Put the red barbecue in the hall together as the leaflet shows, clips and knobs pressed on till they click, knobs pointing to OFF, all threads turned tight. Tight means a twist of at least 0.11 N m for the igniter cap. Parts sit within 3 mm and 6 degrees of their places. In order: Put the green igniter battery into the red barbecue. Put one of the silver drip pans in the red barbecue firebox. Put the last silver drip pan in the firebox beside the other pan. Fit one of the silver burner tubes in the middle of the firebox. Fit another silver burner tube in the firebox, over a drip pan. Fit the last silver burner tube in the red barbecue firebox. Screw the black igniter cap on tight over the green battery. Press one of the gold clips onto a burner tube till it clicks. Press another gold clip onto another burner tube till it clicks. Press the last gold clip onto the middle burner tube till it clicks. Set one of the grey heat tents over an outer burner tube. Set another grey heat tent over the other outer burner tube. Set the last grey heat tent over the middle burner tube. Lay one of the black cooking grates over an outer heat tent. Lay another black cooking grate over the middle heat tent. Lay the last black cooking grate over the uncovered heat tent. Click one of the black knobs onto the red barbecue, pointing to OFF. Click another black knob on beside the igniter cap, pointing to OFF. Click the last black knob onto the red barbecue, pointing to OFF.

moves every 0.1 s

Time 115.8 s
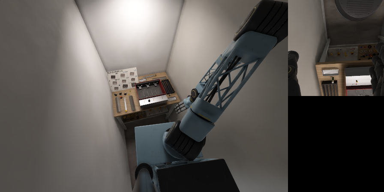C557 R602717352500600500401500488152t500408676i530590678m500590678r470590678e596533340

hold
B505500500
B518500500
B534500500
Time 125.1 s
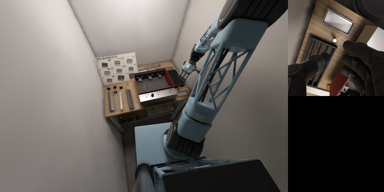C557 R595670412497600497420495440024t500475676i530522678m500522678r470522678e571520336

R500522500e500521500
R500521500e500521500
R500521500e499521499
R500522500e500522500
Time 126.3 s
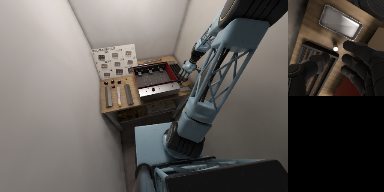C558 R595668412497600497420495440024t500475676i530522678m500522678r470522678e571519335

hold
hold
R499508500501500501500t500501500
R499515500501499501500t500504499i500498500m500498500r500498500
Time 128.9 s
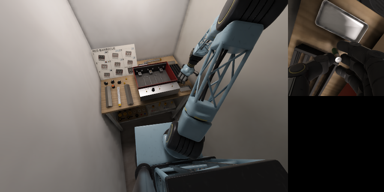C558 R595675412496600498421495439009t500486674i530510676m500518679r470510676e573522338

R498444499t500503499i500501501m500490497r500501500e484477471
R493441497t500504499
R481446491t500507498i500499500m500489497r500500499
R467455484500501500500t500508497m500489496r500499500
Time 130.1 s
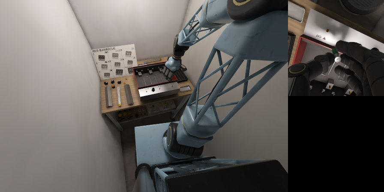C557 R548643389496600499419496442008t500486675i530508676m500518679r470508676e548501301

R444500473499502501500t500506498m500488496
R445500473r500501500
R449502475
R457505479
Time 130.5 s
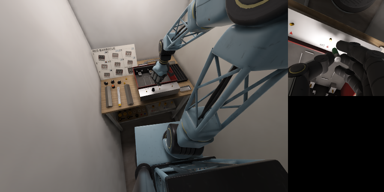C557 R525643378496600498418496444009t500485675i530509676m500517679r470509676e543499293

R473510487
R489514495
R498511500
Rt500504499i500502501m500490496r500501501
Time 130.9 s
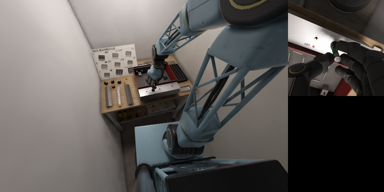C558 R518648375496600498418495444009t500485675i530509676m500517679r470509676e542499295

Rt500501499i500503501m500492497r500502501
hold
R501501500500501500500t500502499
R500500500t500504499
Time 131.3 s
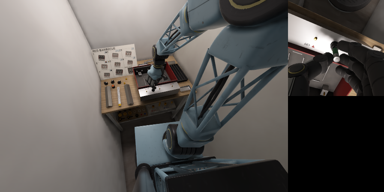C558 R518648375495600498417495444010t500483676i530511677m500516678r470511677e542499295

R500500500500500501500t500506498i500499500
R501501501499499503500
R502503501499500503500m500492497
R502505501499500502500
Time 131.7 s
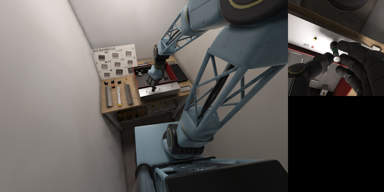C557 R518648375493600497418492444009t500484676i530511677m500516678r470511677e543500296

R500506500
R500506499
R500506499
R500506500
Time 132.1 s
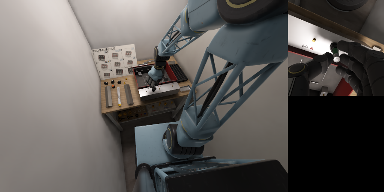C558 R518651375492600496418491444009t500484676i530510677m500516678r470511677e543500298

R500506500
R500505500
R500505500
R500506500t500504498
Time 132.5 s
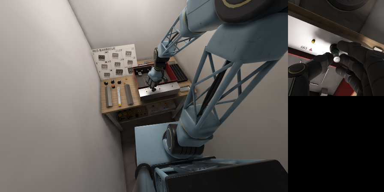C557 R518653375492600497418491444009t500484676i530510677m500516678r470511677e543501300

R500506500
R500506500
R500506500
R501506500
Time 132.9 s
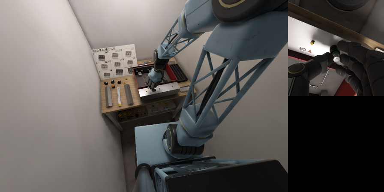C557 R518656375492600496418491444009t500483676i530510677m500516678r470511677e543501303

R501505500
R500505500
R500505500
hold
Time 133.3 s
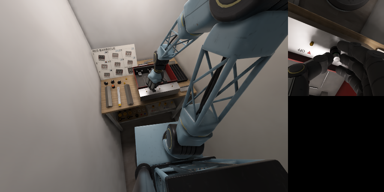C558 R518658375492600496418491444009t500483676i530510677m500516678r470511677e543502304

hold
hold
R500501500
Rt500504499m500494498
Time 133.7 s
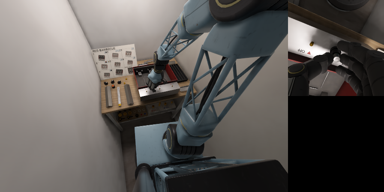C558 R518658375492600497418491444009t500483676i530510677m500516678r470511677e543502305

Rt500502500m500498499
Rt500499500m500501500
Ri500501500r500501500
Rt500499500i500502500r500502500
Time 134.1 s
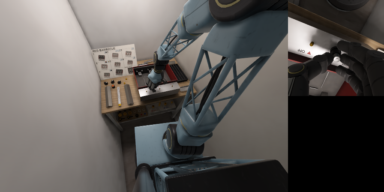C557 R518658375492600497418492444012t500482676i530511677m500518679r470511677e543502305

Rt500499500m500501500r500502500
Rt500497500i500503500m500503500r500503500
Rt500492500i500508501m500507500r500508501
Rt500488500i500512501m500509500r500512501
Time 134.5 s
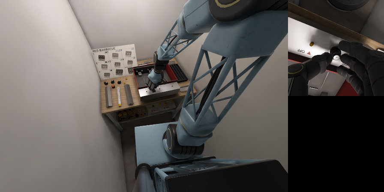C557 R518659375492600497418491444018t500479676i530514677m500521679r470515677e543502305

Rt500487500i500514501m500510500r500514501
Rt500488500i500514501m500510500r500514501
Rt500489500i500513500m500510499r500513500
Rt500489500i500513500m500511499r500512500
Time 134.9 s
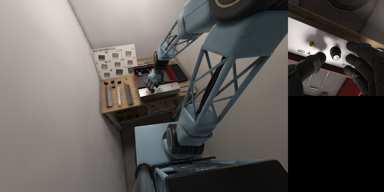C557 R518659375492600497418491444044t500465676i530531678m500533678r470532678e543502305

Rt500490500i500511500m500510500r500511500
Rr500507500
Rm500503500
hold
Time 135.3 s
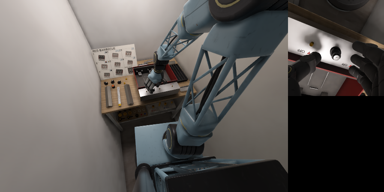C557 R518659375492600497418491444062t500456676i530541678m500542678r470542678e543502305

hold
R500499500
R500493500
R502485500500501500500
R514479503500506500500
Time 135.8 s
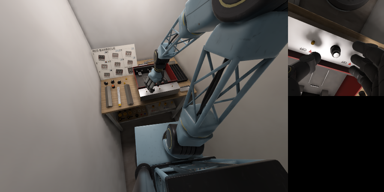C557 R519655375492600497417491445063t500456676i530542678m500542678r470542678e543501302

R529477507499513499500
R545484513498523498500
R556493516498531497500
R562500517498538497500
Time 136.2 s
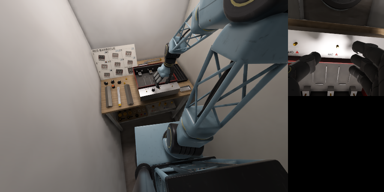C557 R535649380493600497405492471063t500456676i530542678m500542678r470542678e546500299

R562501516498542497500
R560502515498544496500
R558503515499544496500
R558505515499544496500
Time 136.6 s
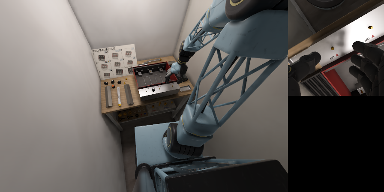C558 R563650387495600498408496539063t500456676i530542678m500542678r470542678e550502304

R558508515499544496500
R558515516500543496500
R557521516500541496500
R554530514500535497500
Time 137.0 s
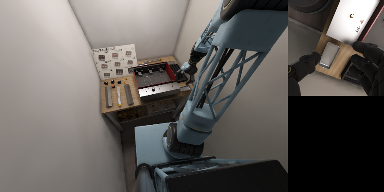C557 R587657393498600499447500585063t500456676i530542678m500542678r470542678e555506316

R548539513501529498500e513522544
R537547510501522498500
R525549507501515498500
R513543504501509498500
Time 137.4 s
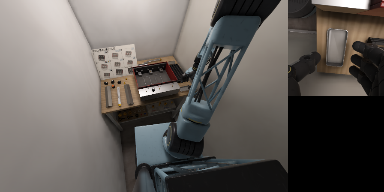C558 R601675397499600499473501596063t500456676i530542678m500542678r470542678e561516333

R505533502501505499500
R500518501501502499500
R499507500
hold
